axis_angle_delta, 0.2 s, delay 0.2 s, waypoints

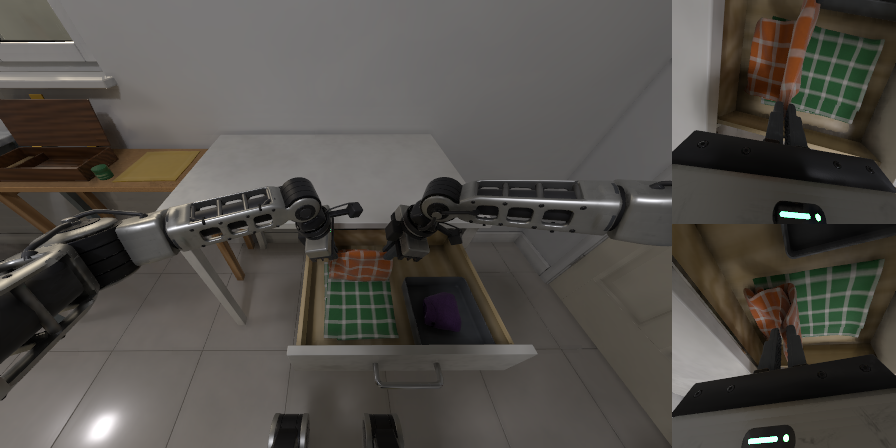R 465 -130 149, 19 25 -95, -98 0 -19, 10. L 464 8 149, 19 -26 -95, -98 0 -19, 4. Base. Head 0 45. Camera 122 0 590, 71 0 -71, 0 -100 0

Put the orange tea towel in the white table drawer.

right position: -3.8 0.0 -3.7; rotation: 0.04 1.00 0.00 1.7; gripper: 0.6
left position: -3.9 0.0 -3.7; rotation: -0.01 1.00 0.00 1.8; gripper: 0.0
base: 0.0 0.0 0.0
head: 0.1 -0.1
